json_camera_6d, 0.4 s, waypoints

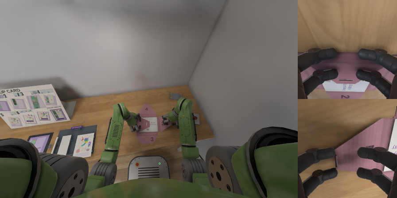R 155 179 760, -18 57 80, -98 -7 -17, 31, tips 18 -25 132, 18 22 130, -18 22 131, -18 -24 131. L -81 197 771, 35 53 78, -4 -82 57, 29, tips 19 22 130, 18 -22 130, -18 -22 130, -18 22 130. Base. Head -2 55. Camera 750, 0 -57 -82
{"right": {"position": [0.155, 0.179, 0.760], "rotation": [0.046, 0.819, -0.572, -0.982, -0.067, -0.175], "gripper": 0.031, "thumb": [0.018, -0.025, 0.132], "index": [0.018, 0.022, 0.130], "middle": [-0.018, 0.022, 0.131], "ring": [-0.018, -0.024, 0.131]}, "left": {"position": [-0.081, 0.197, 0.771], "rotation": [-0.937, 0.231, 0.263, -0.041, -0.818, 0.573], "gripper": 0.029, "thumb": [0.019, 0.022, 0.130], "index": [0.018, -0.022, 0.130], "middle": [-0.018, -0.022, 0.130], "ring": [-0.018, 0.022, 0.130]}, "base": [0.000, 0.000, 0.000], "head": [-0.043, 0.959]}

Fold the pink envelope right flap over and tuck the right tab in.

{"right": {"position": [0.129, 0.157, 0.725], "rotation": [0.045, 0.820, -0.571, -0.978, -0.081, -0.193], "gripper": 0.021, "thumb": [0.018, -0.018, 0.129], "index": [0.018, 0.016, 0.128], "middle": [-0.018, 0.016, 0.129], "ring": [-0.018, -0.017, 0.128]}, "left": {"position": [-0.080, 0.201, 0.773], "rotation": [-0.937, 0.232, 0.262, -0.042, -0.819, 0.573], "gripper": 0.032, "thumb": [0.019, 0.022, 0.131], "index": [0.018, -0.025, 0.134], "middle": [-0.018, -0.025, 0.132], "ring": [-0.018, 0.022, 0.130]}, "base": [0.000, 0.000, 0.000], "head": [-0.043, 0.957]}
